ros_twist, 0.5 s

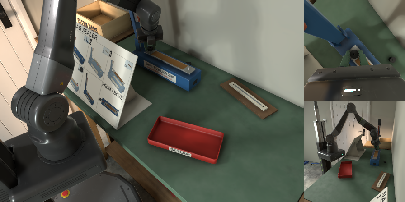R 571 286 103, 11 33 -94, 94 -33 0, 27. Base. Camera 144 -604 736, 29 64 -71, 87 -48 -7

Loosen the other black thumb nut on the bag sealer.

twist: {linear: {x: 0.002, y: 0.001, z: 0.000}, angular: {x: -0.01, y: -0.01, z: 1.92}}
gripper: {position: 0.021}
cmd_vel: {linear: {x: 0.000, y: 0.000}, angular: {z: 0.000}}
